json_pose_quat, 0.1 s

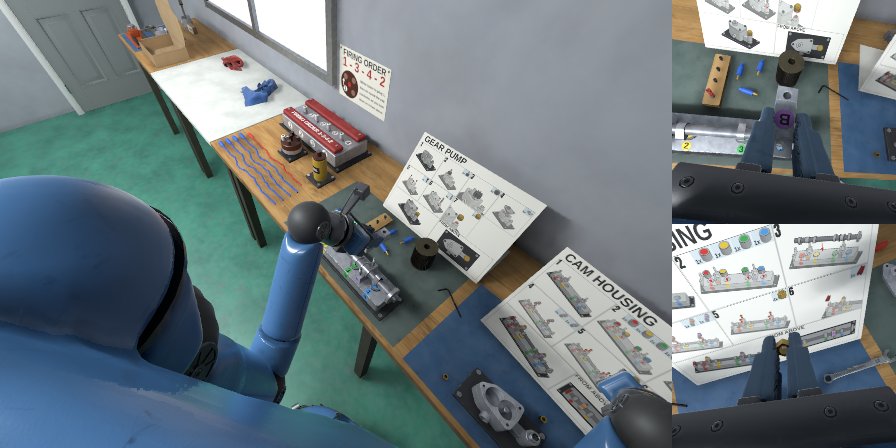R 441 -361 245, 55 -39 -74, -58 -81 0, 12. L 488 178 289, 63 -30 -71, -43 -91 0, 22. Base. Camera 95 41 846, 54 32 -78, 51 -86 0
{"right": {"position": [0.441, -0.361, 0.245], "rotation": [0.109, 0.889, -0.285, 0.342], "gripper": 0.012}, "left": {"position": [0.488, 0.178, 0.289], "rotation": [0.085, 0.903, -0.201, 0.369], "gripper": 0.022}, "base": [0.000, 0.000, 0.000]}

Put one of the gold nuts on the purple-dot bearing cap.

{"right": {"position": [0.441, -0.362, 0.244], "rotation": [0.108, 0.889, -0.285, 0.342], "gripper": 0.000}, "left": {"position": [0.488, 0.176, 0.290], "rotation": [0.084, 0.903, -0.201, 0.369], "gripper": 0.000}, "base": [-0.006, 0.008, 0.059]}
